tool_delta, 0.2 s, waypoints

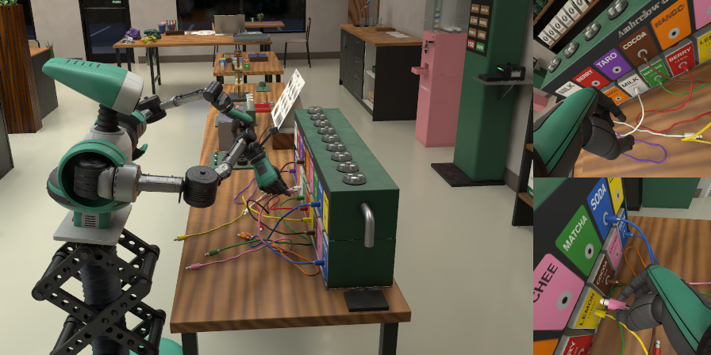R 58 700 1704, 62 74 26, 6 29 -96, 2, tips 12 35 125, 15 60 126, 7 45 63, -10 43 55, -22 42 51. L -95 612 1982, 0 100 0, -97 0 -24, 13, tips 15 -27 124, 15 -67 126, 6 -44 74, -10 -40 66, -21 -39 60. Base. Camera 875, -1 36 93, 100 2 0

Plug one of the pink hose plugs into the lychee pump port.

R462526533487499490498t509533485i507468484m500500500r500500501l501499501 L500500500500500500501t500501500i500500500m500500500r500500500l500500500 B500500500
